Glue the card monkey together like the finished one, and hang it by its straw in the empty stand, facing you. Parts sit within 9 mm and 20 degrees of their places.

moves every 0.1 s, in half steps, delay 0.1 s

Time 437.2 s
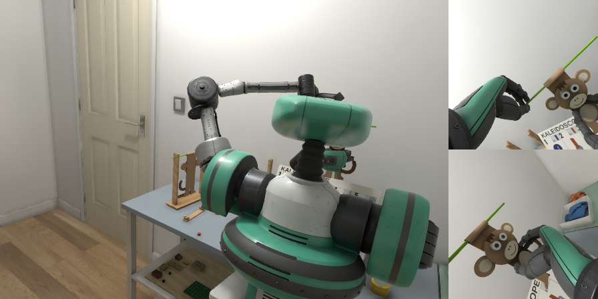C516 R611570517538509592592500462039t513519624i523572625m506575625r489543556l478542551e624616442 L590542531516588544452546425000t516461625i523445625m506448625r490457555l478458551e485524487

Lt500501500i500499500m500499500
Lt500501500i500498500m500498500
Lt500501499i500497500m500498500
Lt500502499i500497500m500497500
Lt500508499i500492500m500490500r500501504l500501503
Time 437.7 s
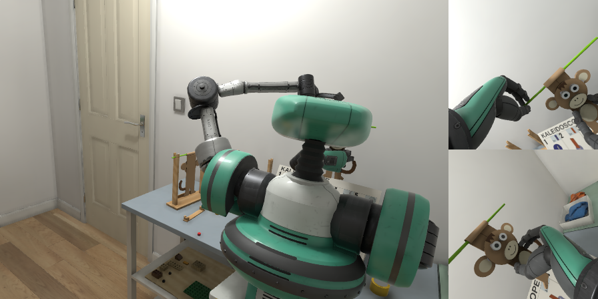C516 R611570517538509592592500462039t513519624i523572625m506575625r489543556l478542551e624616442 L590542531516588544452546425006t516464625i524441625m507445625r490457555l478458551e485524487

Lt500510500i500490500m500488500
Li500493500r500502507l501502506
Lr500501504l500501503
Ll500500503
Lr500500502l500500502
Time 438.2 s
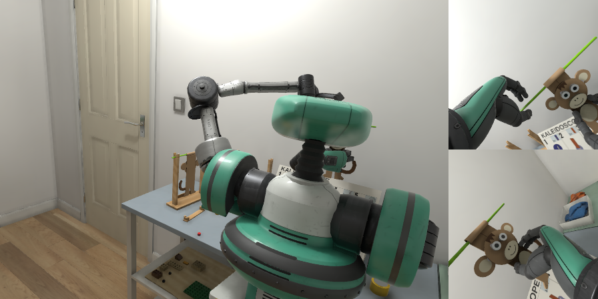C516 R611570517538509592592500462039t513519624i523572625m506575625r489543556l478542551e624616442 L590542531516588544452546425026t516474625i524433625m507433625r490459562l478460557e485524487

R498500500 Lt499500500
R496500501 L502500498500498498500r500500502
R490500502 L506500497r500500502l501500501
R487500505 L511500496498496498500
R481500508500500502500 L515498493497494496500
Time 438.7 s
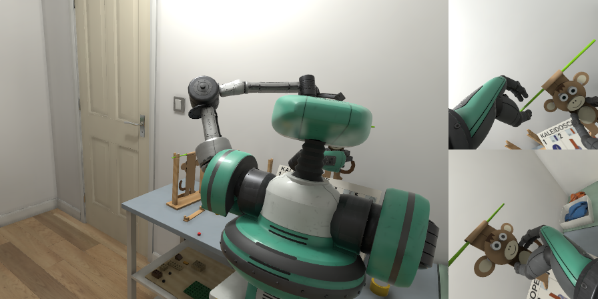C516 R609570518538509592592500462039t513519624i523572625m506575625r489543556l478542551e622615443 L591542530517588544454546424026t515474625i524433625m507433625r490459565l479460559e487523487

R476500511 L520500490495492497500e527494503
R470500512500500502500e467500510 L522500490495490497500l500501501e532496508
R470500514500500502500 L525502491495490495500e534496508
R470500514 L522500490495490495500e533502512
R473500509502500502500 L520500490495492497500e531514525
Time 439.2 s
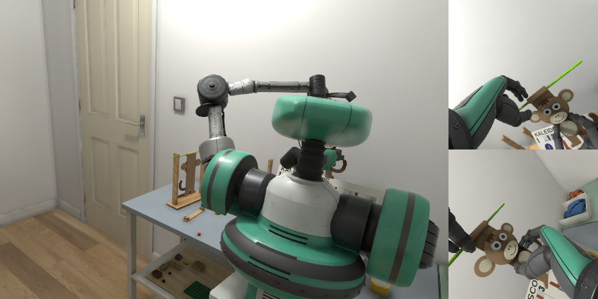C516 R602570521538509592592502462039t513519624i523572625m506575625r489543556l478542551e615614445 L597542528516590541462544419026t515474625i524433625m507433625r490459566l479461560e494522489

R479500506 L517500493495494497500e528524531
R485500507 L511500496497496496500e522524530
L506500499e514518522
R496498501 L502498500500498500500e506508509
hold
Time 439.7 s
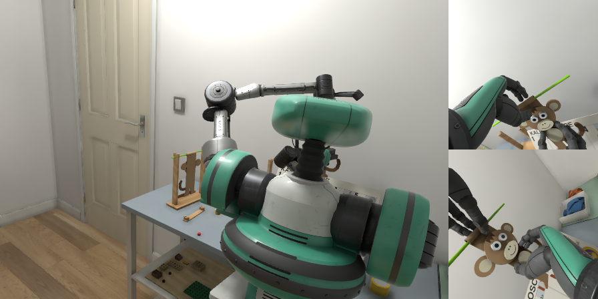C516 R598570523538508592592503462039t513519624i523572625m506575625r489543556l478542551e612613446 L599543527517590540466543417026t515474625i524433625m507433625r490459566l479461560e499526494

L502500498500500500500
L500498500
R500498500
hold
hold
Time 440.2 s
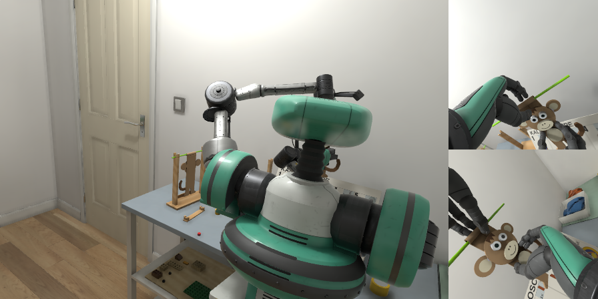C516 R598570523538509592592503462039t513519624i523572625m506575625r489543556l478542551e612614447 L599543527516590540466543416026t515474625i524433625m507433625r490459566l479461560e499527495

Lt500496500i500501501m500503500
Lt500494500i500504501m500505500
Lm500505500
Lt500495500i500507500m500505500
Lt500495500i500507500m500505500
Lt500495500i500507500m500501500
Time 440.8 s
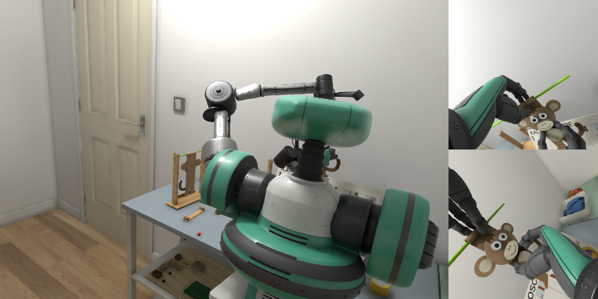C516 R598570523538508592592503462039t513519624i523572625m506575625r489543556l478542551e612614447 L599543527516590540466543416012t515466625i524439626m507440626r490459566l479461560e499527495

Lt500495500i500508500
Lt501495498i499504498m500503498l500500499
L500500498t501490496i498507497m499506498r500500498l501499498
Lt502485494i498508496m499508497r500500497l501500497
Lm499506498l501499497
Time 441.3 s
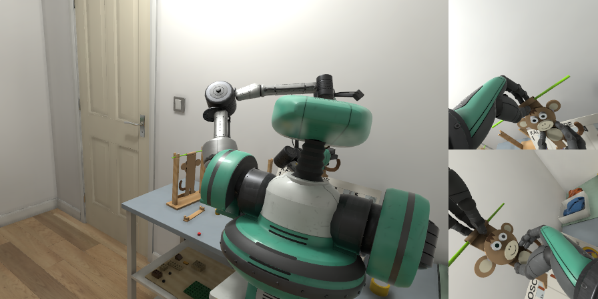C516 R598570523538508592592503462039t513519624i524572625m506575625r489543556l478542551e612614447 L599543527516590540466543416008t515464624i523442626m506441625r490459564l479461558e499527495

Li499508497m500506498r500500497
Lt501486495r500500497l501500498
Ll500500498
Lr500500497l500500498
hold
Lr500499497l500499498
L500498498
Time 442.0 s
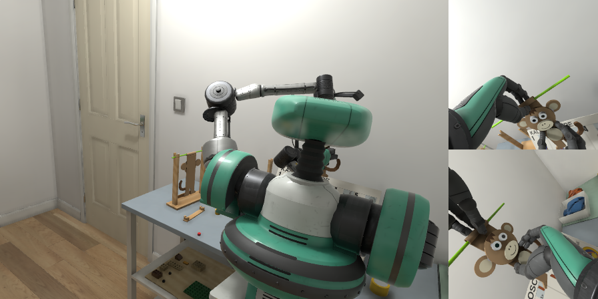C516 R598570523538508592592503462039t513519624i524572625m507575625r489543556l478542551e612614447 L599543527516590540466543416007t515464624i524442626m506442625r490459558l479460553e499527495

L500496498
Lr499499498l500499498
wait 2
Rt503518496i499493499m499491497
Rt502504500i500504501m500502500r500500503l501499503
Rt502487501i500516501m500514500r500499504l501497505
Rt501481500i500520500m500518500r501498508l500498504
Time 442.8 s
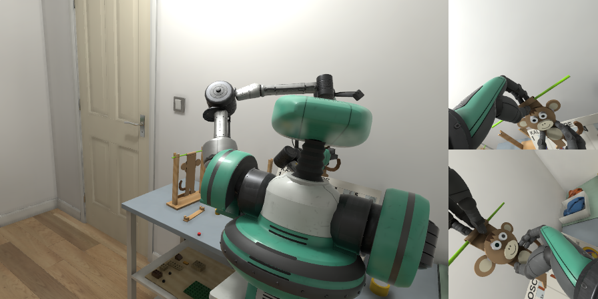C516 R598570523538508592592503462043t515520625i524577626m506579625r490542559l478540554e612614447 L599542526516590540466543417007t515464624i524442626m506442625r490458556l478459551e499526495

hold
Ri500507499r500499505l501500502
Rl501500502
hold
R496498491l500500502e489512494
